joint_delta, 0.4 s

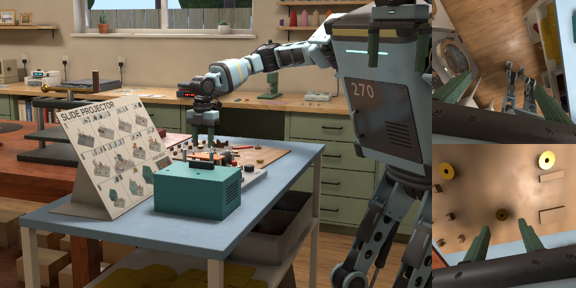R joints 66 82 -63 93 84 -73 -27, 401 -550 857, 0 1 -100, -61 79 1, 50. L joints 143 68 -86 123 -59 111 -110, 333 313 1198, 0 0 -100, 15 -99 0, 110. Torso joints 459. Base. Camera 1175 1206 1282, -42 -88 -22, -90 43 0

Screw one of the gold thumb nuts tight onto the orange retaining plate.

R469491485480486542501491 L500500500500500500499500
